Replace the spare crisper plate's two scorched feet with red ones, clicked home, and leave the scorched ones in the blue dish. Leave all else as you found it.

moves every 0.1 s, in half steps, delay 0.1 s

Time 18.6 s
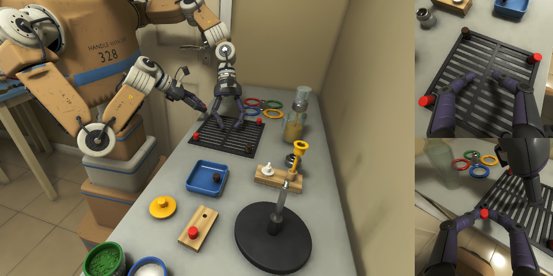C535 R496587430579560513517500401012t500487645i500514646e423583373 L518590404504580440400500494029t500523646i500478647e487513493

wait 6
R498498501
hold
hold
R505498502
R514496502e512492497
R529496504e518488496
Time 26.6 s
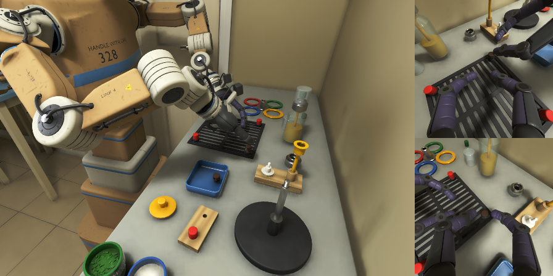C535 R526582375564571531543501410027t500478646i500522646e433552341 L522586395546560435418500442026t500521646i500479647e487518493

R500506504 L496504502
R497500504 L497502504
hold
hold
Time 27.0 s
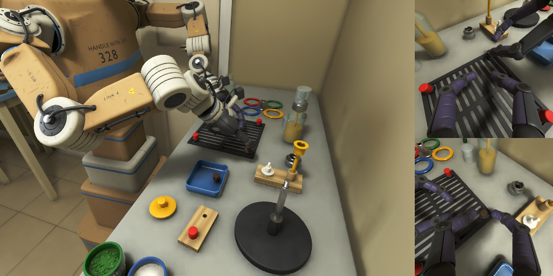C535 R526584375564571530543500410027t500478646i500522646e433552341 L521587395546560435419500442026t500521646i500479647e487520492

L499496503
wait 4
R497496504
hold
R497496504
hold
hold
R504504505 L498508501t500498500i500501500
R510512506 L497518499t500492498i500511497
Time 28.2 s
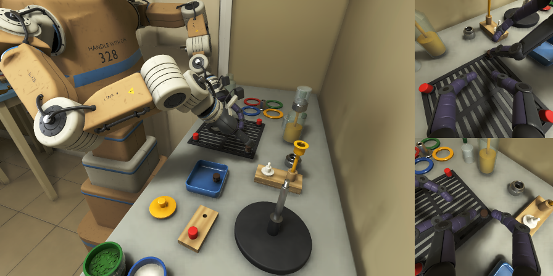C535 R526584375564571530543500410027t500478646i500522646e433552341 L521587395546560435419500442026t500521646i500479647e487520492

R507524505500498500500 L497526499t500498500i500503500
R502532504 L498528501t500491497i500513496
R499526503 L496524502t500503501i500497502
R499514503 L497516504i500496501
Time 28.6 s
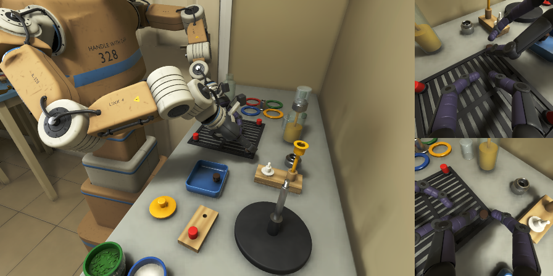C535 R528590375563571531544500410027t500478646i500522646e433555343 L521593394546560435419500442015t500516645i500485645e486524490

R499506503 L497512504
L497512504502500499500
L497514504t500505502
Lt500506502
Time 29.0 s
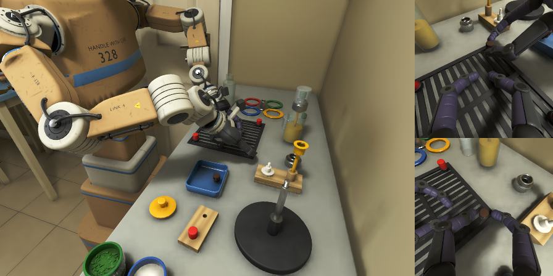C535 R528592376563571531544500410027t500478646i500522646e433556343 L521595394547559434419500442015t500515645i500483646e486525490

Lt500507502i500497501
hold
Lt500508503
Lt500509503i500496502
Rt500505500i500496500
Lt500510504i500495502
Rt500505500i500496500 Lt500510504i500494502
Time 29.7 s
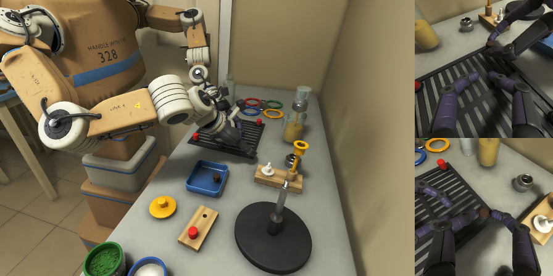C535 R528592376563571531544500410026t500479646i500521646e433556343 L521595394547559434419500442015t500516644i500484646e486526490

Rt500505500i500496500 Lt500511504
Rt500505500i500496500 Li500493502
Rt500505500i500496500 Lt500512504
Rt500501500i500499500 Li500492502
Rt500517492i500476489 Lt500513504
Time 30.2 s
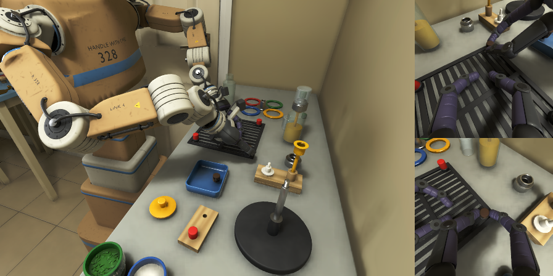C535 R528592376563571531544500410015t500485647i500517647e433556343 L521595394547559434419500442016t500516645i500484646e486526490

Rt500532479i500455468 L496514502i500492503
Rt500542467i500446450 Lt500513504
R498494501t500541468i500447451 Li500493502
R497488499 Lt500512503
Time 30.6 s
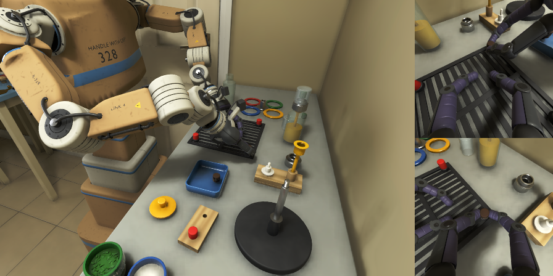C535 R528592376563571531544500410010t500488645i500514645e433556343 L521595394547559434419500442021t500519646i500481647e486526490

R497482499t500540470
R498474501 Li500495502
R496472502
R496466502500500500500 Li500496501
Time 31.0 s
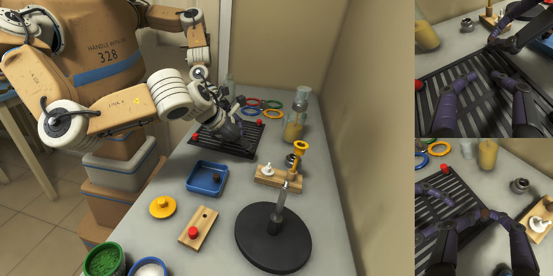C535 R528589376564571531544500410010t500489644i500515645e433555343 L522595394547559434419500441024t500521647i500480647e486526490

R495466498499506498500 Lt500509502i500496501
R488476493499512498500 Lt500508502i500496501
R480488485499520498500
R473498480500526496500 Lt500507502i500497501
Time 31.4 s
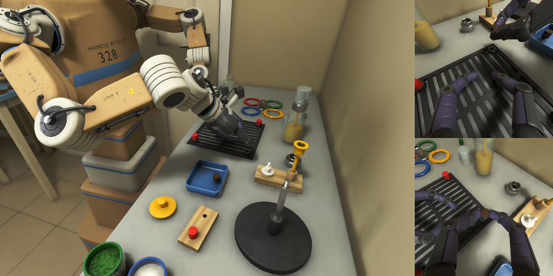C535 R526583374566570526538499407010t500489644i500515645e433553341 L521595394547559434419500441024t500521647i500480647e486526490

R467502473498532492500 L495514504t500506502
R463504469498534492500e460554508 L495512504
R462502467500534491500e470578543 L495510504t500505501
R461502465498534492500e476586567 L495508504t500504501
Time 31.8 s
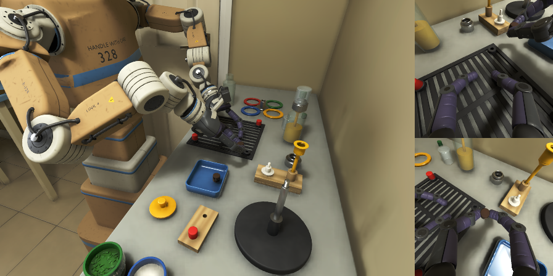C535 R519584367574566509515497401010t500489644i500515645e425561340 L521595394547559434419499442025t500522647i500480647e486526490

R462504467497536493500e482578577 L495506504t500503501
R462504472497536495500e484564578 L495504504t500502501i500498501
R462502476497534495500e487550570 Lt500501500i500498500
R461496479497532495500e489540570
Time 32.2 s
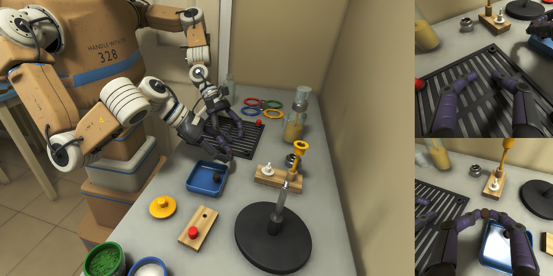C535 R511585359578562489489497401010t500489644i500515645e420577355 L521595394547560435419500442025t500522647i500480647e486525490

R460488477500530496500e500542615 Lt500499500i500499500
R452486474502526499500e508534647
R445494473503522501500e498520612 Lt500494498i500509497
R456504477502516499500e473518526 Lt500488495i500519493
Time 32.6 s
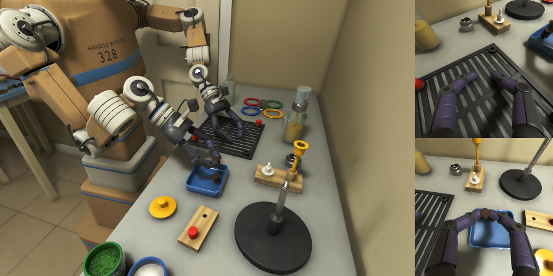C535 R502584352575560474468498405010t500489644i500515645e420586380 L521595394547560435419500442025t500521647i500479647e486525490

R472514482502510499500e448518447 Lt500483493i500524490
R487520491501504497500e425504370 Lt500501501i500495502
R496526500e412474320
R495528504501498502500t500539471i500446450e434460352 Lt500509504
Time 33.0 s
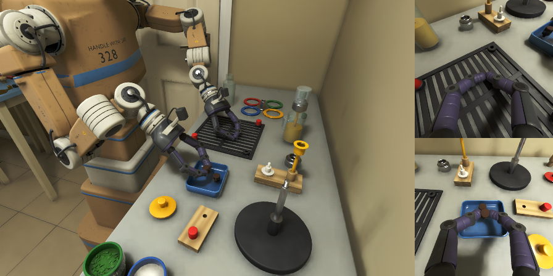C535 R497588349574559469462500408010t500489644i500515645e409589372 L521596394547560435419500442003t500512643i500493643e486526490

R494522505e459462409 Lt500507502i500489503
R497508504e482480458 Lt500508503i500490503
Re494492483 Li500490503
Lt500508503i500491503
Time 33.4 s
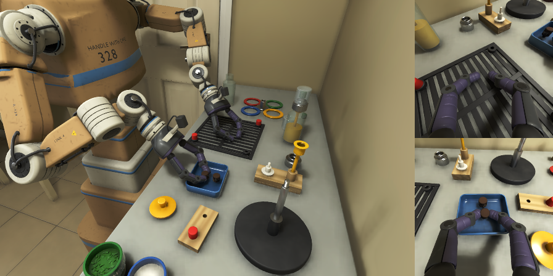C535 R497592349574560470462500407010t500489644i500515645e399582350 L521595394547560435419501442014t500516645i500485645e486525490

R499496503500500500500 Lt500508502i500491503
Lt500508502
Lt500508502
Lt500508502i500492502
Lt500509502
L499496503500500500500i500492502
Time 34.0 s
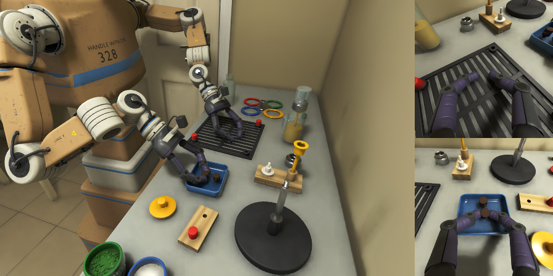C535 R497592349574560470462500407010t500489644i500515645e399582350 L521595394547560435419501442018t500517646i500482646e486525490

Li500492502
Li500499500
L496498502
L497496504t500502501i500501500
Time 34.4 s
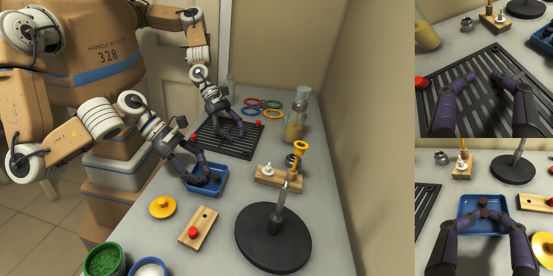C535 R497592349574560470462500407010t500489644i500515645e399582350 L521595394547560435419501442029t500523647i500477647e486525490

Lt500501500i500502500
Lt500499500i500503500
Lt500498500
Lt500496499i500502499
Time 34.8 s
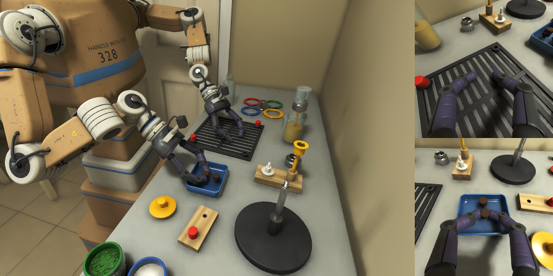C535 R497592349574560470462500407010t500489644i500515645e399582350 L521595395547560435419501442029t500524647i500479647e486525490

Rt500524487i500463478 Lt500499499i500499499
R498498501t500502499i500496499 Lt500499499
Rt500498500i500501500e494496492
Rt500496500i500503500e496504506
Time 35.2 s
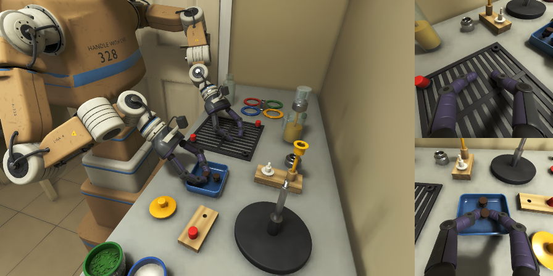C535 R497593349574560470462500407012t500487645i500516646e398582349 L521595395547560435419501442025t500522646i500480646e486525490

R499488503t500494500i500505500
R500478504t500492500i500506500e524530559 L496498502
R500468500499500498500t500494501i500504500e543536599 L496494500
R496458491499502498500e569532644 L496486500
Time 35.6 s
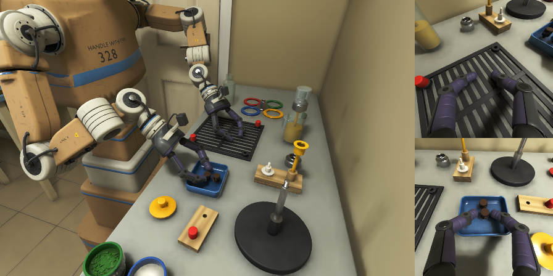C535 R497590349574560470463500407025t500480645i500521646e400586357 L521595394547560435419501442026t500521646i500479646e486525490

R491462477500506500500e571512635 L498480501
R484470457499512503500e551494573 L499480503
R479474433498518501500e534490515 L499484503
R476476412498522501500e524488475 L498488501
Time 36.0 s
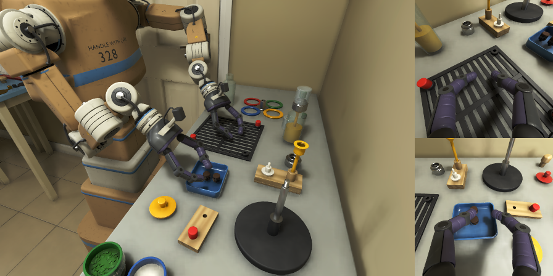C535 R495584342572560466458500409028t500478646i500522646e413589384 L521591394547560435419501442026t500521646i500479646e486523490

R476478407500522500500e513488454
R477478411499520498500e503490441
R478484422497518499500 L497496504
R480492434498516501500
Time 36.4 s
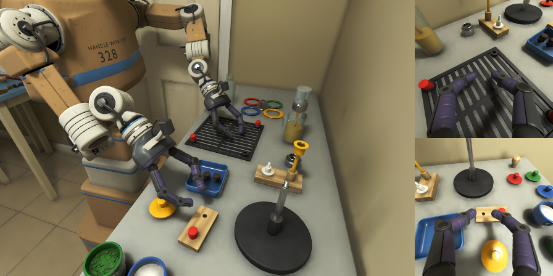C535 R492581324567560457446501416028t500478646i500522646e417587378 L521591394547560435419501442026t500521646i500479646e486522490

R486502456500512500500
R491510476
R494514492
R496508500
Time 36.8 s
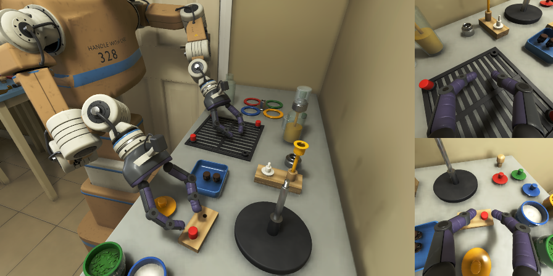C535 R489583313563560451439500421028t500478646i500522646e411586366 L521590394547560435419501442026t500521646i500479646e486522490

hold
R499496503500502500500
R499496503
L499498503
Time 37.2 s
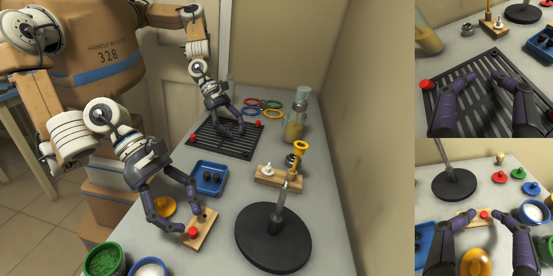C535 R489584312563560451438500422028t500478646i500522646e406587362 L521590394547560435419501442026t500521646i500479646e486522490

hold
hold
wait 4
R496492502
hold
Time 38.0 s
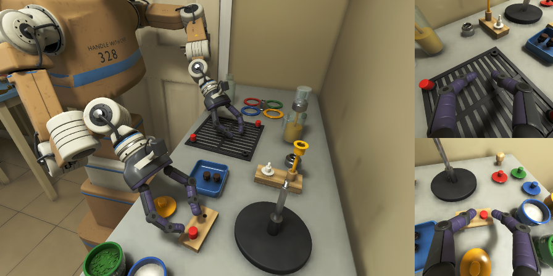C535 R489585312563560451438500422028t500478646i500522646e406586362 L521591394547560435419501442026t500521646i500479646e486522490

hold
R498496501
R500498500
R505504496
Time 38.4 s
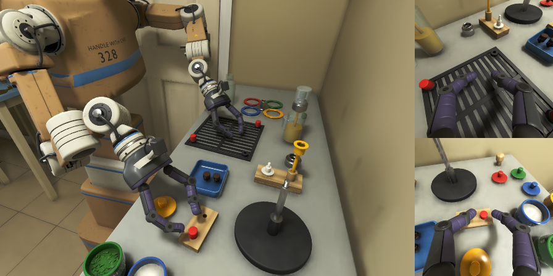C535 R489584312563560451438500422028t500478646i500522646e407586362 L521591394547560435419501442026t500521646i500479646e486522490

R508512494
R506524495
R502528499
R498520501497498499500
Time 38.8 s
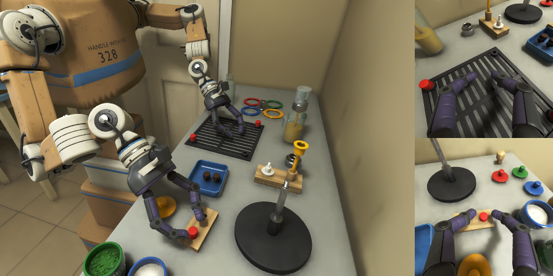C535 R491588311562561451438500422028t500478646i500522646e400584354 L521591394547560435419501442026t500521646i500479646e486522490

R496510502
hold
R499498503
hold
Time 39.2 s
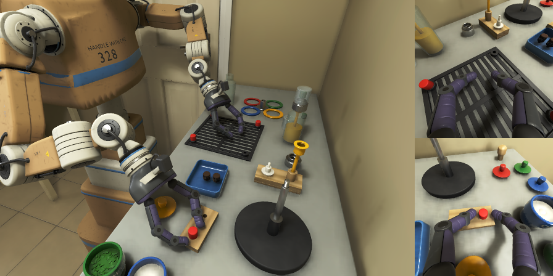C535 R490592311563560450438499421028t500478646i500522646e394582348 L521591394547560435419501442026t500521646i500479646e486522490

hold
Rt500505500i500496500
hold
hold
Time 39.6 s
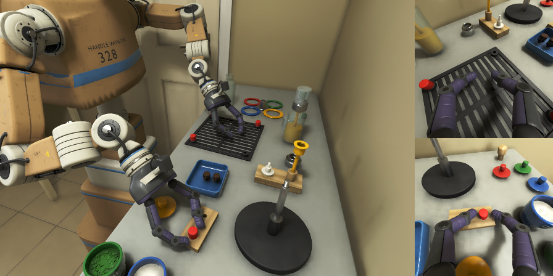C535 R491592311563560450438499421024t500480646i500521646e394582348 L521591394547560435419501442026t500521646i500479646e486522490

Rt500505500i500496500
Ri500496500
Rt500505500
Rt500501500i500501500
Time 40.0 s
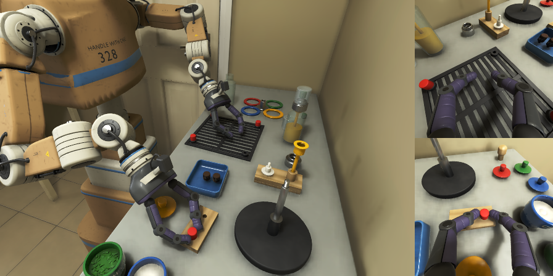C535 R491592311563560450438499421016t500485646i500517646e394582348 L521591394547560435419501442026t500521646i500479646e486522490

Rt500505498i500492497
Rt500511495i500483493
Rt500515493i500476489
R499492503
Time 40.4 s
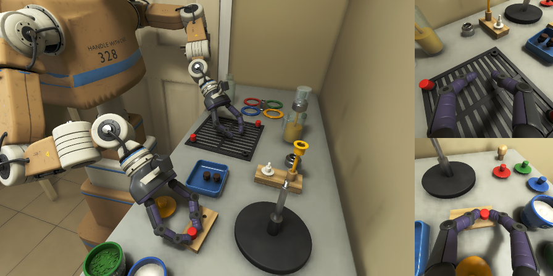C535 R491592311563560450438499421012t500487646i500515646e394582348 L521591394547560435419501442026t500521646i500479646e486522490

R499486503t500515493
R499476503i500478490
R501468506500498500500
R508466512500494500500
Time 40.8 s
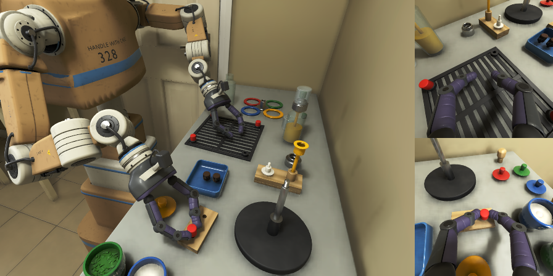C535 R491589311563560450438499421012t500487645i500515646e396583351 L521591394547560435419501442026t500521646i500479646e486522490

R516472519497486499500
R525478528496478497500
R532484538496472497500
R537488545496468497500
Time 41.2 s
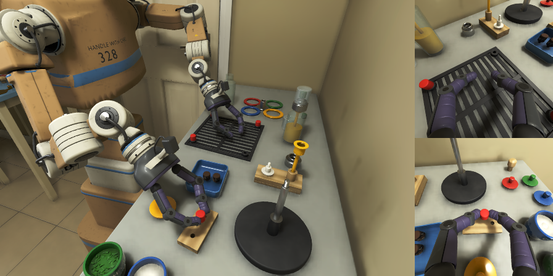C535 R496584315570558458449499414012t500487645i500515646e407585359 L521591394547560435419501442026t500521646i500479646e486522490

R535490545498466496500
R535490550499464498500e539482497
R533490551500464500500e525478473
R529490552500464500500e510474455
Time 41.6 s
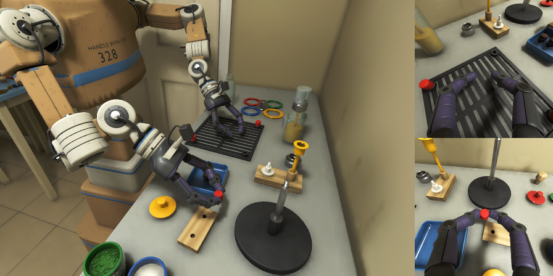C535 R504583326579556476473498404012t500487645i500515646e416583363 L521591394547560435419501442026t500521646i500479646e486522490

R527490556503464501500e499474447
R522492556503464501500e496472449
R521494559501464502500e496474455
R520496561500464500500e500472458
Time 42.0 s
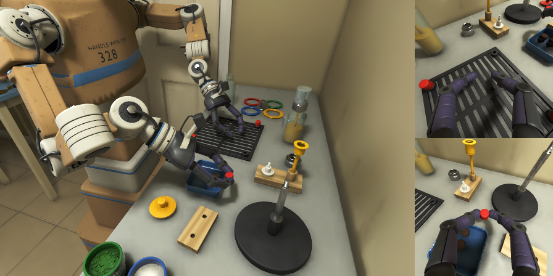C535 R510582338582557499500498400012t500487645i500515646e416578353 L521591394547560435419501442026t500521646i500479646e486522490

R518498560501464502500e502472463
R517498563501462502500e507466463
R514496562501464502500e511464468
R512498558501464502500e516466473
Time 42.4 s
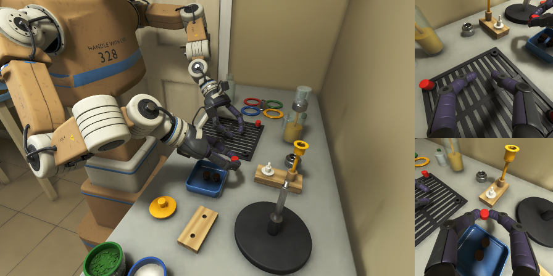C535 R515582352579558521526498404012t500487645i500515646e417572345 L521591394547560435419501442026t500521646i500479646e486522490

R509498556501466502500e521466479
R508500549499470503500e522470485
R505504544499474503500e519472489
R503510534501482502500e512480492
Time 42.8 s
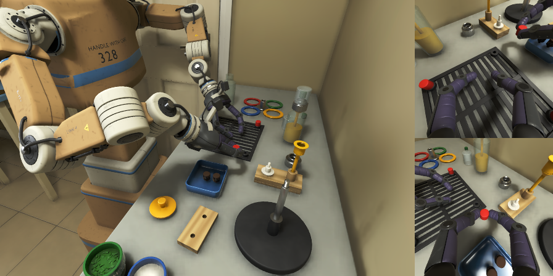C535 R517583363571560537547499411012t500487645i500515646e421565340 L521591394547560435419501442026t500521646i500479646e486522490

R501514521500488500500e506488495
R499516512500492500500e503494496
R498508505e503494496
R497500504e501494497
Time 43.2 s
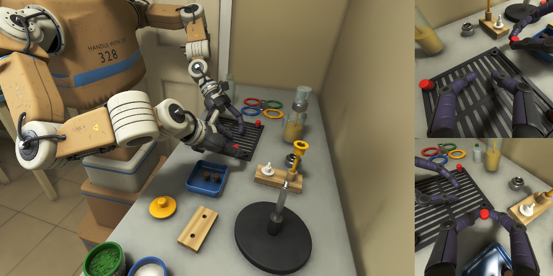C535 R517587368566560544556500417012t500487645i500515646e422562339 L521591394547560435419501442026t500521646i500479646e486522490

hold
hold
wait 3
R499498503
hold
